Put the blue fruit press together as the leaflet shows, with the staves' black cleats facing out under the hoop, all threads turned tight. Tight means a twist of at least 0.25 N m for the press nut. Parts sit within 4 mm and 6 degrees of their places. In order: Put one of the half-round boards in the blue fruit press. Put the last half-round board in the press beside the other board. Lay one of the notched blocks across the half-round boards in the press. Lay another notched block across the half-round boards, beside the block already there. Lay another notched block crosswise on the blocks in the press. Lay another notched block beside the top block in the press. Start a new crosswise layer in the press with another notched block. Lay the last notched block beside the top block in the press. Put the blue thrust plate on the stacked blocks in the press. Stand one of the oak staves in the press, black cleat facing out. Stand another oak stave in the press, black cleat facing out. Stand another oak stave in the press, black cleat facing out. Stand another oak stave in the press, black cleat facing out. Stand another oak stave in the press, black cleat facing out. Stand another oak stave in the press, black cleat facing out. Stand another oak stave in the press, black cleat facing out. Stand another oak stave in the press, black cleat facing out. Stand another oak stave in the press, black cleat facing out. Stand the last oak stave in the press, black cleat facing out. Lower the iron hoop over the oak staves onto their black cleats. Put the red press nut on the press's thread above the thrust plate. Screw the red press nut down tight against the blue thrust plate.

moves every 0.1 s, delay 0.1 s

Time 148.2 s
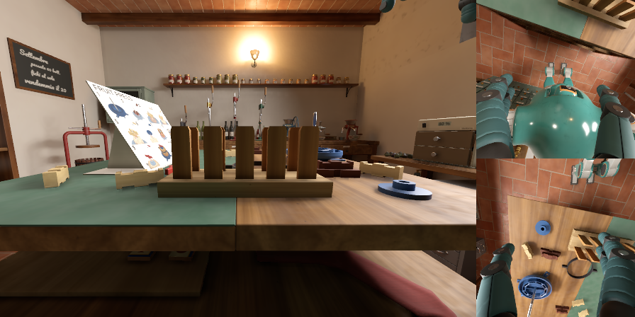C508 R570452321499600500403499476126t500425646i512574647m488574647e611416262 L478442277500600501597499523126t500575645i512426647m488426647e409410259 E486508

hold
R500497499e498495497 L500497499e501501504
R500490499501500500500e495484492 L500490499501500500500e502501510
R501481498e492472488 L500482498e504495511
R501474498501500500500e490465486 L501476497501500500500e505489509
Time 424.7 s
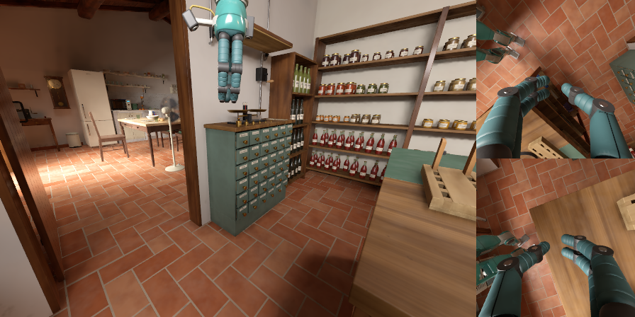C517 R583508283477591534586503551017t500482646i512517647m488517647e625456194 L496494347494600502490497599018t500518646i512483647m488483646e434437309 E524517

B511508502
B519514504
B527519506
B534525508
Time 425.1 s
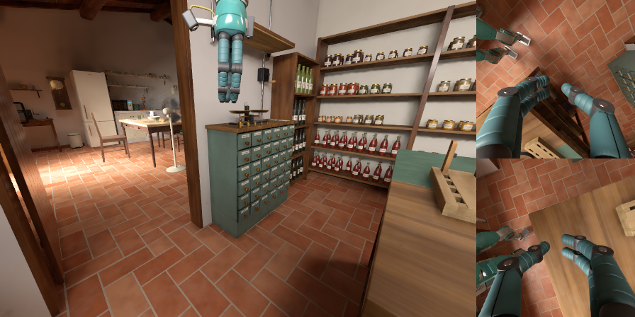C517 R583508283477591534586503551017t500482646i512517647m488517647e625456193 L496494347494600503490497599018t500518646i512483647m488483646e434437308 E524517

B540529509
B545532510
B547534510
B549536511
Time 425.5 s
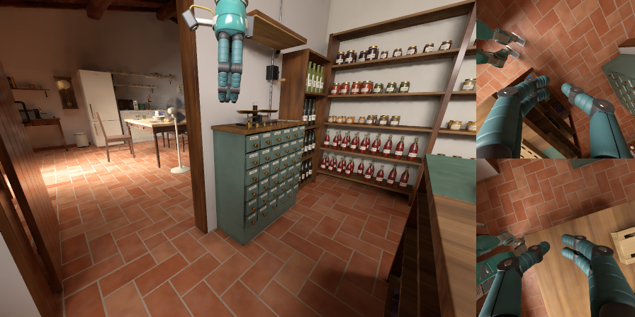C517 R583508283477591534586503551017t500482646i512517647m488517647e626456191 L496494347494600502490497599018t500518646i512483647m488483646e435437306 E524517

B549536511
B548535511
B544532510
B540529509
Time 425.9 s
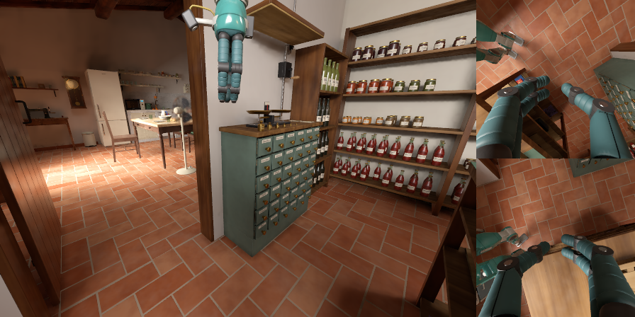C517 R583508283477591534586503551017t500482646i512517647m488517647e626455190 L496495347495600502490497599018t500518646i512483647m488483646e435437306 E524517

B535525508
B529521506
B521515505
B513510503
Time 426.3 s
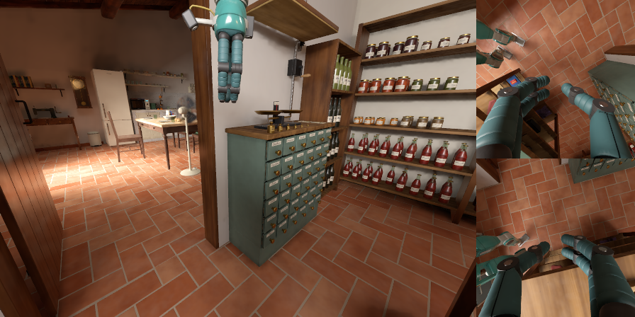C517 R583508283477591533586503551017t500482646i512517647m488517647e626455192 L496495347495600502490498599018t500518646i512483647m488483646e434437307 E524517

hold
hold
hold
hold
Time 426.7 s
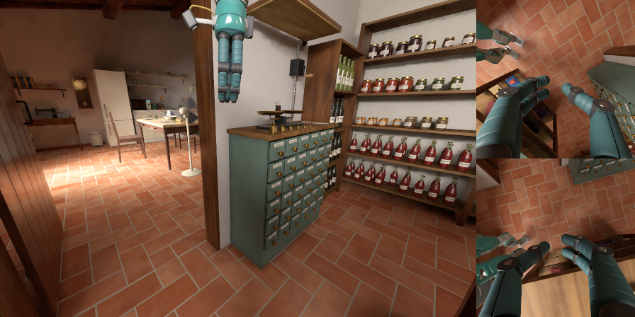C517 R583508283477591534586503551017t500482646i512517647m488517647e625456195 L496494347494600502490497599018t500518646i512483647m488483646e434437309 E524517

hold
hold
hold
hold
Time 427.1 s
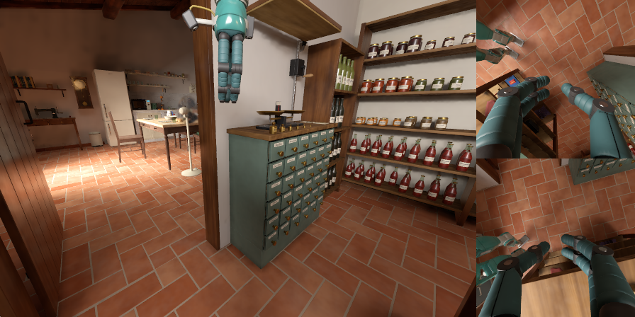C517 R583508283477591534586503551017t500482646i512517647m488517647e625456194 L496495347494600502490497599018t500518646i512483647m488483646e434437309 E524517

hold
hold
hold
B503501496
B508504489
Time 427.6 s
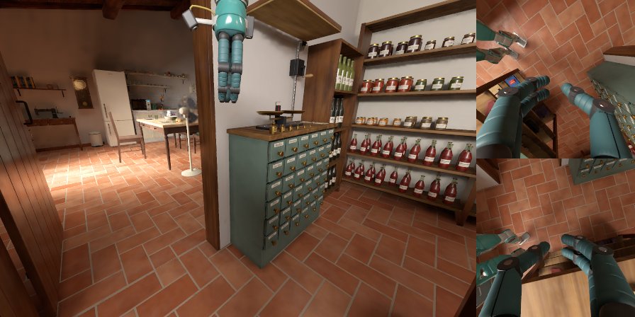C517 R583508283477591534586503551017t500482646i512517647m488517647e625456194 L496494347494600502490497599018t500518646i512483647m488483646e434437309 E524517

B513507482
B519510474
B525513467
B530515460
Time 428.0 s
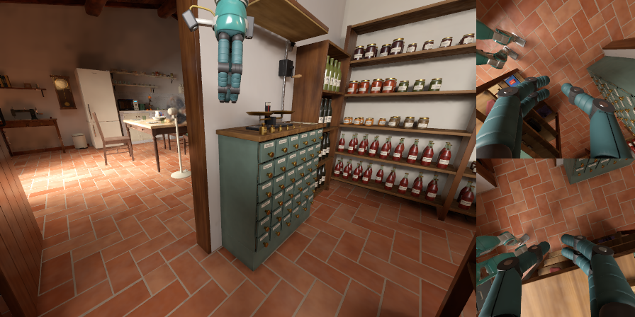C517 R583508283477591534586503551017t500482646i512517647m488517647e626456195 L496494347494600502490497599018t500518646i512483647m488483646e433437307 E524517

B535517453
B540518447
B544520441
B548522436
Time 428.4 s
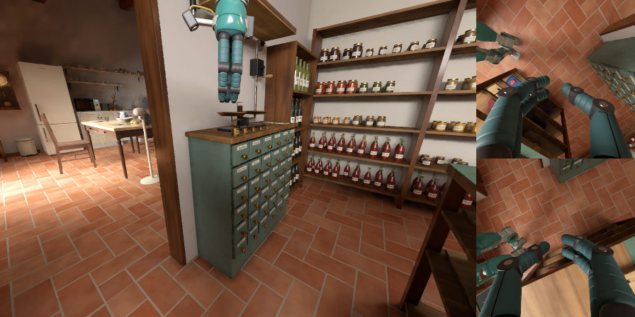C517 R583508283477591534586503551017t500482646i512517647m488517647e625456194 L496494347494600502490497599018t500518646i512483647m488483646e434437309 E524517

B551524431
B554525427
B557526424
B560526421
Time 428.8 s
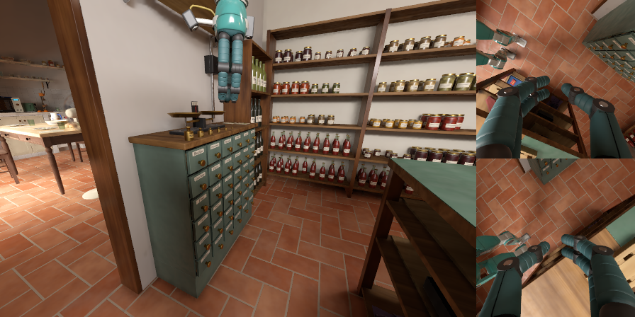C517 R583508283477591534586503551017t500482646i512517647m488517647e626456195 L496494347494600502490497599018t500518646i512483647m488483646e431437304 E524517

B562527419
B562527418
B562527417
B563527416
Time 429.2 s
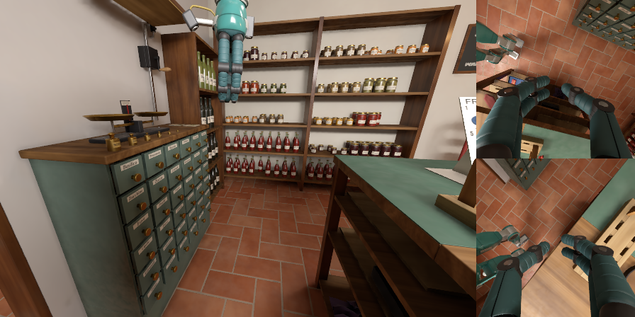C517 R583508283477591534586503551017t500482646i512517647m488517647e626455195 L496495347494600502490497599018t500518646i512483647m488483646e431437303 E524517

B562528417
B560527420
B560526421
B558526424
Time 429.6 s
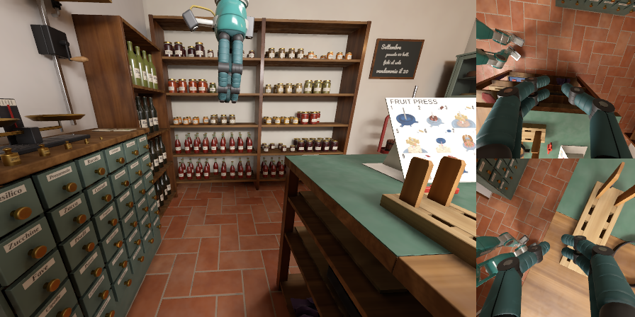C517 R583508283477591534586503551017t500482646i512517647m488517647e626456195 L496495347494600502490497599018t500518646i512483647m488483646e431437303 E524517

B555525427
B551523431
B548522436
B543520442
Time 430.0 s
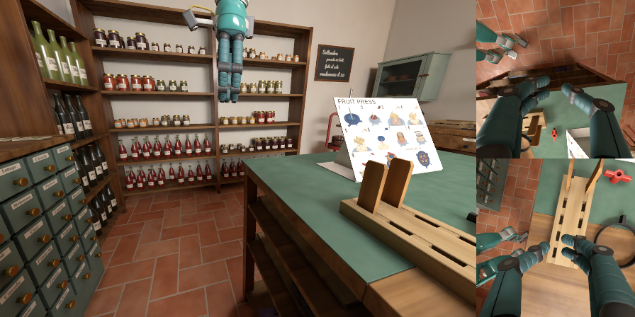C517 R583508283477591534586503551017t500482646i512517647m488517647e626455194 L496495347494600502490498599018t500518646i512483647m488483646e432437304 E524517

B539519447
B534517453
B530515460
B524512467
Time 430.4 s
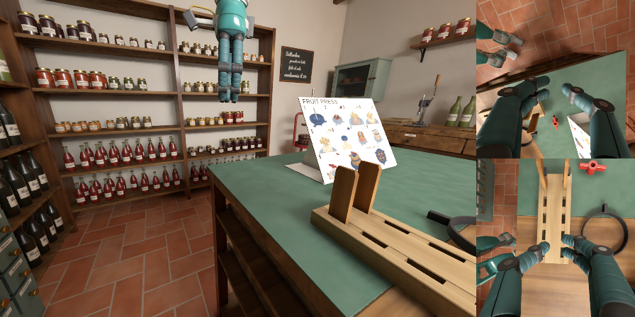C517 R583508283477591534586503551017t500482646i512517647m488517647e626455194 L496495347494600502490497599018t500518646i512483647m488483646e433437306 E524517

B519509474
B514507482
B508504490
hold
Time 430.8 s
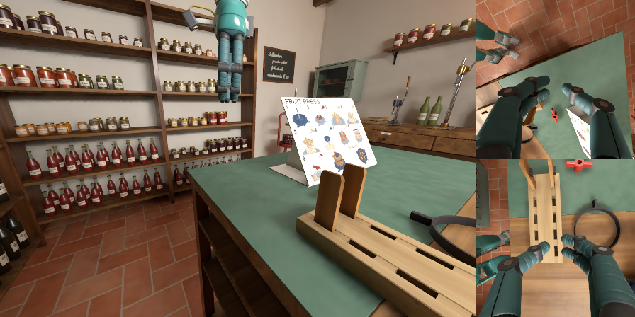C517 R583508283477591534586503551017t500482646i512517647m488517647e625455194 L496495347494600502490497599018t500518646i512483647m488483646e433437308 E524517

hold
hold
E489500
E464500
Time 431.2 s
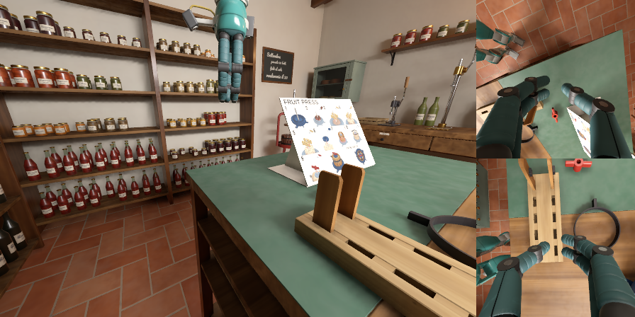C517 R583508283477591534586503551017t500482646i512517647m488517647e625456195 L496494347494600502490497599018t500518646i512483647m488483646e434437309 E524517

E430500
E398500
E377500
E369500
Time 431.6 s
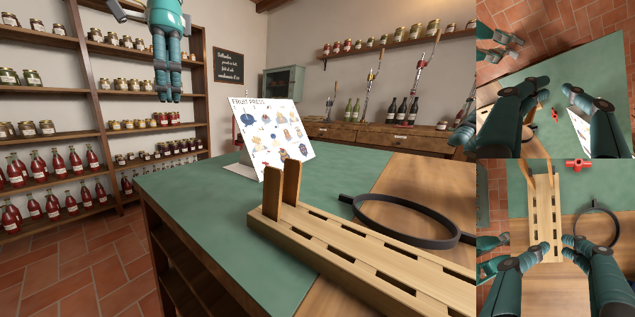C517 R563508306468591525567503574017t500482646i512517647m488517647e630456234 L461495340494600500460497592018t500518646i512483647m488483646e413437285 E506517

E379500
E402500
E437500
hold
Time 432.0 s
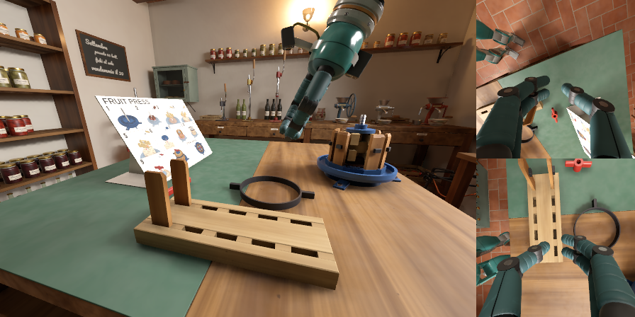C517 R519508326460591507523503597017t500482646i512517647m488517647e612456296 L413495308495600497421497561018t500518646i512483647m488483646e397437236 E478517

hold
hold
hold
hold
hold
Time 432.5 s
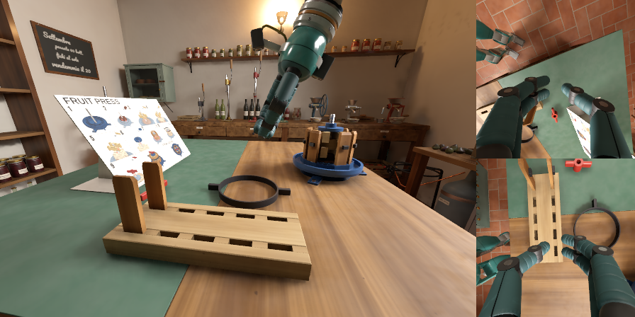C517 R511508328459591504516503599017t500482646i512517647m488517647e607456303 L407494301495600497417497556018t500518646i512483647m488483646e397437229 E473517

R491502501
R480503502
R465506504
R453508506
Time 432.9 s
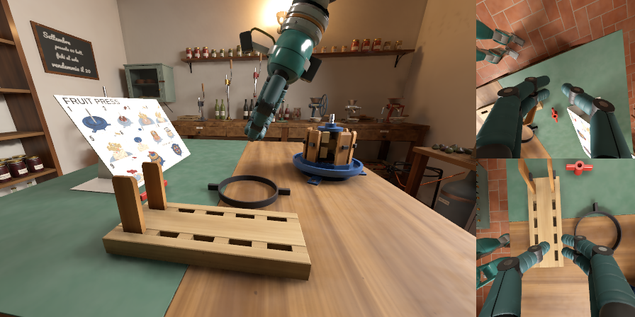C517 R506509328459591504516503599017t500482646i512517647m488517647e603457306 L407494301495600497417497556018t500518646i512483647m488483646e397437229 E473517

R443510506500499500500
R440510507
R440510506e443507515
R444509506
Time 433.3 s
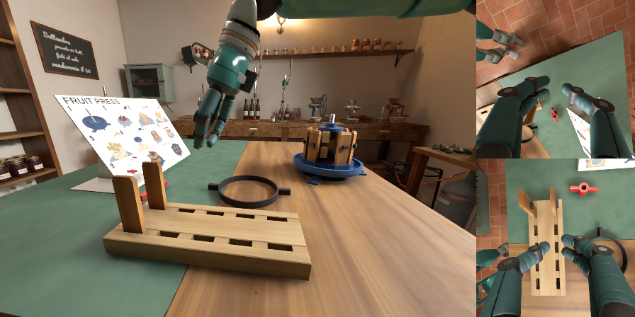C517 R481514331460591502515504599017t500482646i512517647m488517647e581462316 L407494301495600497417497556018t500518646i512483647m488483646e397437229 E473517

R452507505
R462506505
R473505504501499501500
R484503502
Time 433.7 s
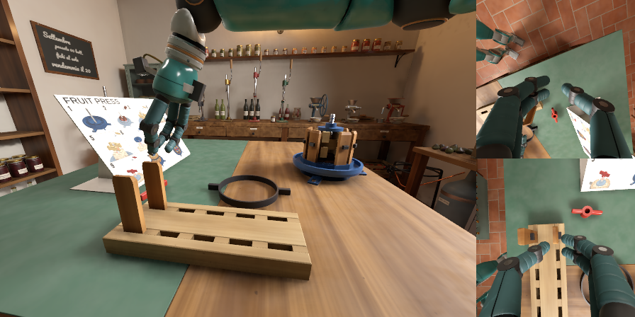C517 R461517333460591503515504599017t500482646i512517647m488517647e560464319 L407494301495600497417497556018t500518646i512483647m488483646e397437229 E473517

R493501501
R498500500
hold
R500501500
hold
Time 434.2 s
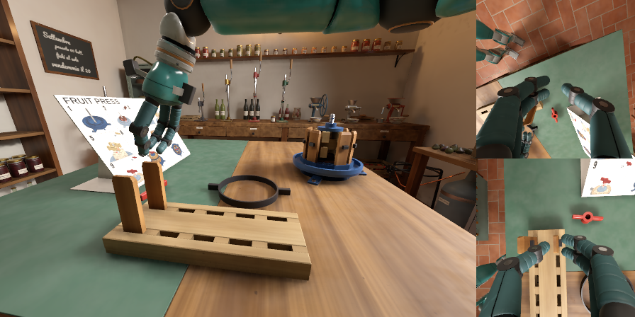C517 R458517333459591503514503599017t500482646i512517647m488517647e556465319 L407494301495600497417497556018t500518646i512483647m488483646e397437229 E473517

hold
hold
R499503500499501500500
R499508500
R499516500
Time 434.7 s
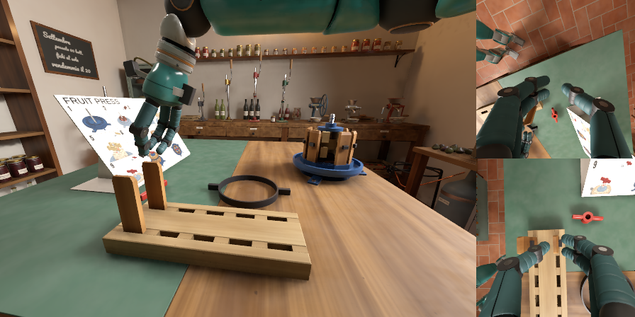C517 R458518334459591503514504599017t500482646i512517647m488517647e556466319 L407494301495600497417497556018t500518646i512483647m488483646e397437229 E473517

R500521500
R500518500
R500512500
R500506500
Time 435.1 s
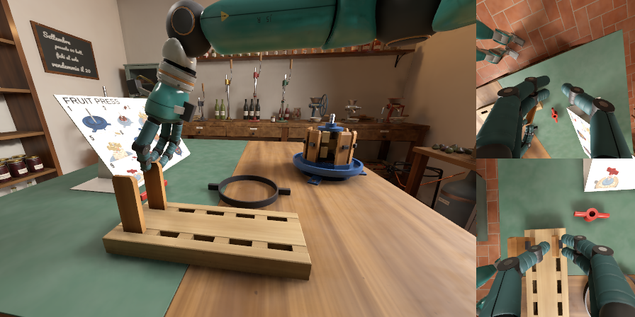C517 R458525334459591502515504599017t500482646i512517647m488517647e555469319 L407494301495600497417497556018t500518646i512483647m488483646e397437229 E473517

hold
hold
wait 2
R500499501
hold
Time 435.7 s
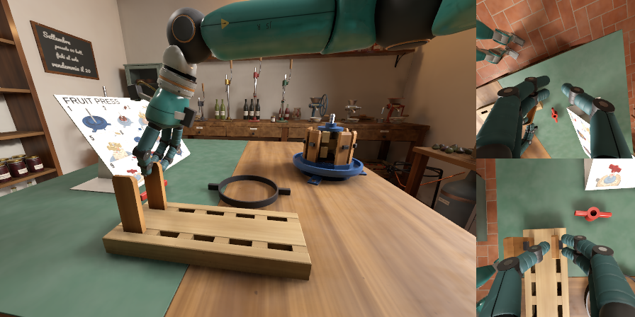C517 R458527334459591502515504599017t500482646i512517647m488517647e555470319 L407494301495600497417497556018t500518646i512483647m488483646e397437229 E473517

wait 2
Rt500506500i500495500m500495500
R500501500
Rt500506500i500495500m500495500
Rt500506500i500495500m500495500
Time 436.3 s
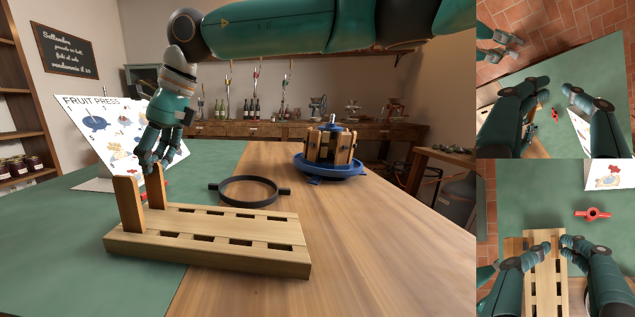C517 R458527334459591502515504599011t500486646i512514647m488514647e555470319 L407494301495600497417497556018t500518646i512483647m488483646e397437229 E473517

Rt500501500i500499500m500498500
Rt500506497i500496498m500496498
Rt500512494i500491496m500492496
Rt500516492i500488495m500489495
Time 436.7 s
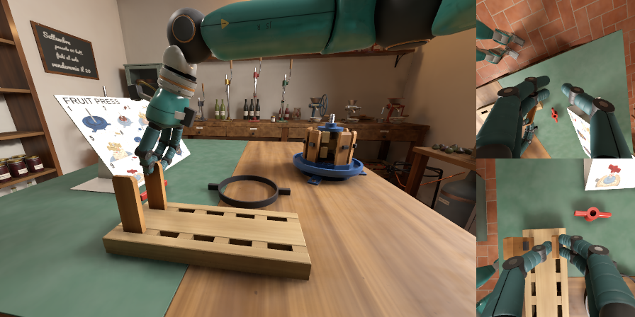C517 R458527334459591502515504599006t500489646i512512647m488512647e555470319 L407494301495600497417497556018t500518646i512483647m488483646e397437229 E473517

hold
Rm500488495
hold
hold
R500495500
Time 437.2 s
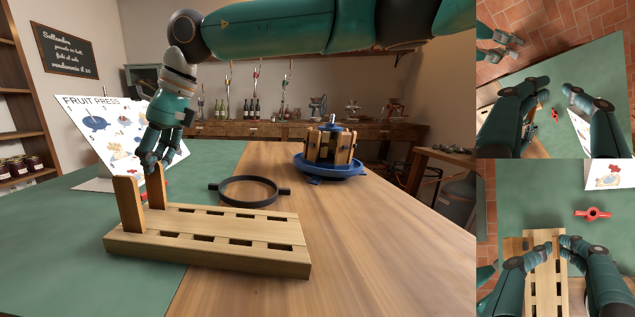C517 R458527334459591502515504599005t500489645i512511646m488511646e555470319 L407494301495600497417497556018t500518646i512483647m488483646e397437229 E473517

R500488500
R501481501
R502478501
R513479503500503500500
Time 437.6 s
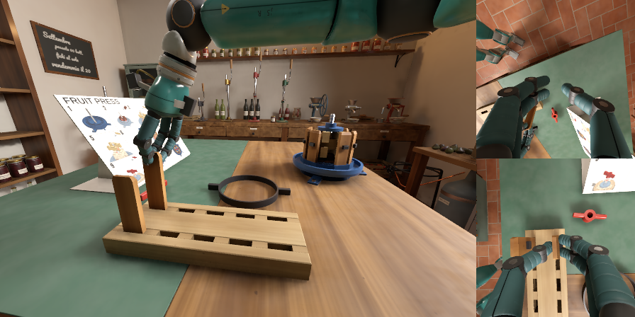C517 R458521334459591503515504599005t500489645i512511646m488511646e556468319 L407494301495600497417497556018t500518646i512483647m488483646e397437229 E473517

R531483508500508500500
R548488513500513500500
R560493515500516500500e555487494
R564496516501517500500
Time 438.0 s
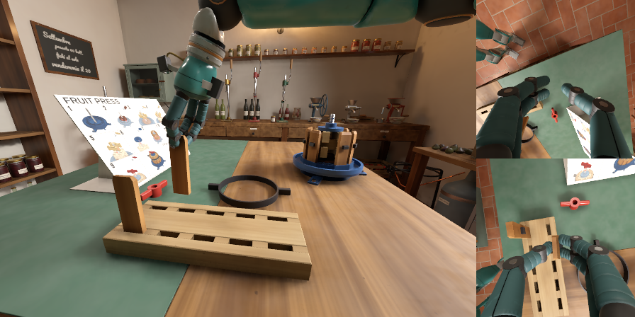C517 R474514338460591509529504596005t500489645i512511646m488511646e568463318 L407494301495600497417497556018t500518646i512483647m488483646e397437229 E473517

R565497516501517500500
R565498516500517499500
R565498516500517499500
R565497517500517499500
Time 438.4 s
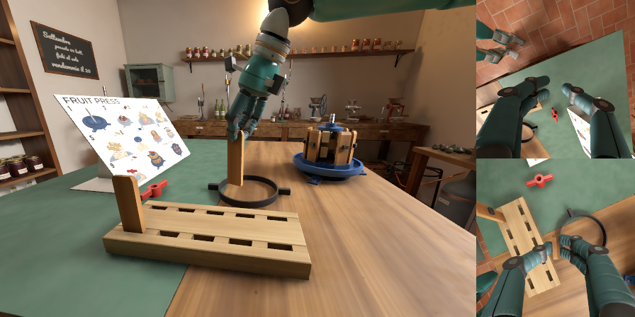C517 R503513346464591520553502585005t500490645i512511646m488511646e592459312 L407494301495600497417497556018t500518646i512483647m488483646e397437229 E473517

R565497517500517499500
R565498517500518499500e537488471
R564498517500517499500
R565497518501517499500
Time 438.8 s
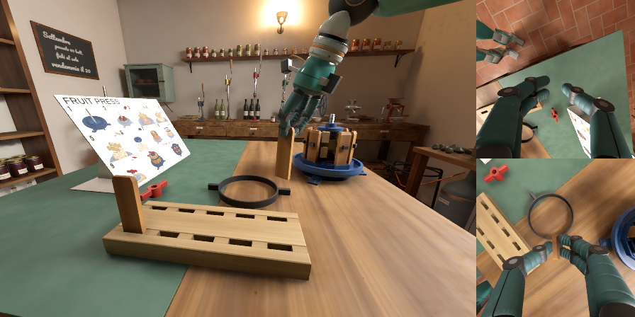C517 R531512353471591529573502568005t500490645i512511646m488511646e611455300 L407494301495600497417497556018t500518646i512483647m488483646e397437229 E473517

R565500517500518499500
R564499517500518499500
R565498517500517499500
R565498517500517499500
